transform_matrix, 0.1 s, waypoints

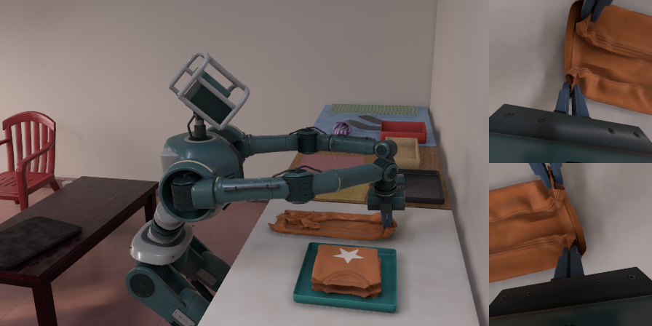R 618 24 48, 10 24 -97, 99 -8 8, 3. L 627 149 45, 6 -21 -98, -100 6 -7, 7. Base. Camera 486 -1608 781, -18 93 -31, 98 18 -3
right matrix: 0.060 0.994 0.095 0.618 0.968 -0.081 0.238 0.024 0.244 0.078 -0.967 0.048; gripper: 0.003
left matrix: -0.071 -0.996 0.061 0.627 -0.977 0.057 -0.208 0.149 0.204 -0.075 -0.976 0.045; gripper: 0.007
base: 0.000 0.000 0.000

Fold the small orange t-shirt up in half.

right matrix: 0.062 0.996 0.072 0.613 0.968 -0.077 0.238 0.024 0.243 0.055 -0.969 0.061; gripper: 0.000
left matrix: -0.075 -0.994 0.081 0.622 -0.975 0.056 -0.215 0.150 0.210 -0.095 -0.973 0.058
